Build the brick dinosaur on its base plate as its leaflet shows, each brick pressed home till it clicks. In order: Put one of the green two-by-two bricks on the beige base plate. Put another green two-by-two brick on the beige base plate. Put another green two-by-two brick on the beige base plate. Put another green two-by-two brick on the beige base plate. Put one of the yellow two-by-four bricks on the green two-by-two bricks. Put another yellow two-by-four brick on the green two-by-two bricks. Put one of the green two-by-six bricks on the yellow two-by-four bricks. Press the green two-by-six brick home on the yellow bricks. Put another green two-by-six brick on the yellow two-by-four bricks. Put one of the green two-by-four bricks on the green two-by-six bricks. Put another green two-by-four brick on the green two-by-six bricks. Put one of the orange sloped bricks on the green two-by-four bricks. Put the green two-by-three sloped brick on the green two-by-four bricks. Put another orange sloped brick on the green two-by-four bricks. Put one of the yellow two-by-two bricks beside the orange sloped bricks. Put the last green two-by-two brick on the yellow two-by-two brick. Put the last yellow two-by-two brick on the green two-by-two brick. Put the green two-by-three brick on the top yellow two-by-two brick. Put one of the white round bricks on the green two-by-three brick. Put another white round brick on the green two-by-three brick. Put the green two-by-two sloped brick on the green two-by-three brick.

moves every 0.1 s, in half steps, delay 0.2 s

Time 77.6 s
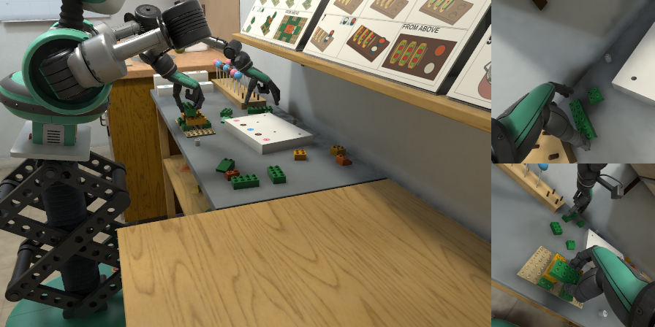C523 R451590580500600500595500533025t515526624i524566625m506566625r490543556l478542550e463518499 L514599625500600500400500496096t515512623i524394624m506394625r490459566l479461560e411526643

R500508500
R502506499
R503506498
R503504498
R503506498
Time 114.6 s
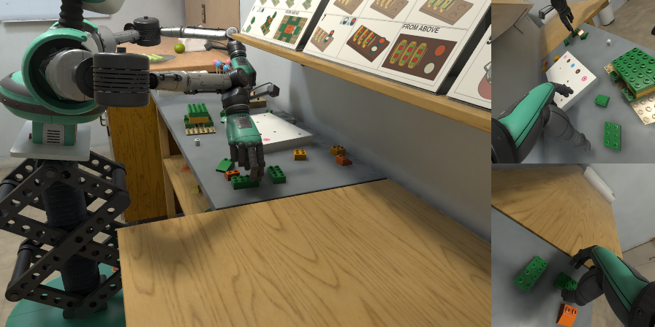C523 R499598468499600499526499403052t515513624i523581626m506580625r490540566l478539559e441534428 L494589608500600500467500595096t515512623i524394624m506393625r490460566l478461560e408535647

R493498507500504500500
R484498513500508500500
hold
R493500504500504500500
R498500501
R500500500500500500500
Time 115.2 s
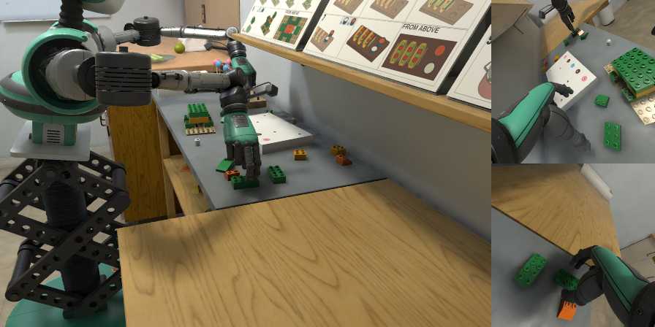C523 R497598470499600499522499403052t515513624i523581626m506580625r490540566l478539559e442534429 L494589608500600500467500595096t515512623i524394624m506393625r490460566l478461560e408535647

Rt500503500i500497500m500497500
R500510500t500505500i500495500m500495500
R498522501502500499500i500495500
R498526501t500504500i500494500m500495500e504498502
R499520498t500504500i500494500m500495500
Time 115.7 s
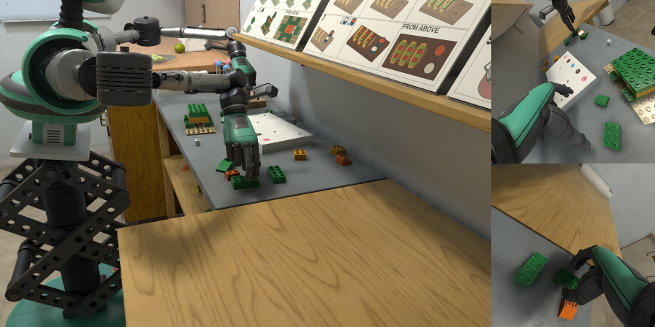C523 R497600470499600499522499402046t515516624i523577626m506577625r490540566l478539559e443534429 L494589608500600500467500595096t515512623i524394624m506393625r490460566l478461560e408535647

R500510500t500504500i500494500
Rt500504500i500494500m500495500
Rt500504500i500494500m500496500
Rt500504500i500494500m500496500
Rt500504500i500494500m500496500
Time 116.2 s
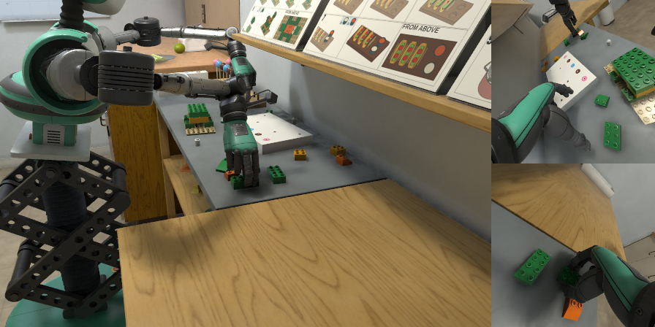C523 R497603470500600500522500402032t515522624i523568626m506570625r490540566l478539559e443534429 L494589608500600500467500595096t515512623i524394624m506393625r490460566l478461560e408535647

R500494500t500499500i500499499m500495500
R497472507500496500500t500507498i500494498m500498499
R491450520500492500500t502523493i498488496m500492496r500501498l501500498
R480444553500478500500t504538486i498482494m499487493r500500497
R467454585500462500500t504540484i497480493m499483493l501500497
